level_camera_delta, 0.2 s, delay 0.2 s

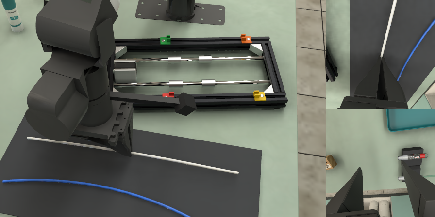R -591 453 473, -1 100 7, 99 2 -12, 75. L -54 542 346, 1 100 -1, -19 -1 -98, 2. Camera 1429, 0 78 62, 100 -1 0

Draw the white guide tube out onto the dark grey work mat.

R500500500 L500514501500500500498
